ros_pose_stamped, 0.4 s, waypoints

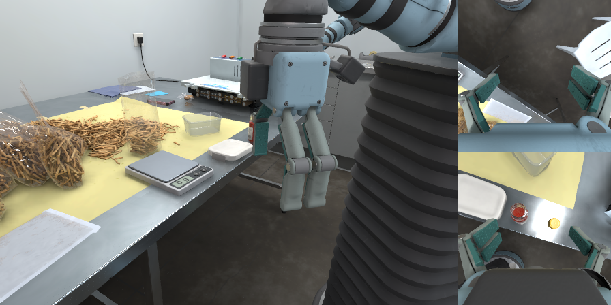R 300 -468 889, 41 -33 -85, -47 -87 12, 120. L 552 212 998, 0 0 -100, 0 100 0, 120. Camera 687 508 1173, -22 -88 -41, -97 24 2
right_pose: {position: {x: 0.2997, y: -0.4683, z: 0.8895}, orientation: {x: 0.937, y: -0.220, z: 0.245, w: 0.120}}
right_gripper: {position: 0.1200}
left_pose: {position: {x: 0.5520, y: 0.2120, z: 0.9977}, orientation: {x: 0.000, y: -1.000, z: -0.001, w: 0.000}}
left_gripper: {position: 0.1200}

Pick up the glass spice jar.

right_pose: {position: {x: 0.3145, y: -0.4413, z: 0.9001}, orientation: {x: 0.925, y: -0.235, z: 0.289, w: 0.074}}
left_pose: {position: {x: 0.5519, y: 0.2119, z: 0.9979}, orientation: {x: 0.000, y: -1.000, z: 0.000, w: 0.000}}
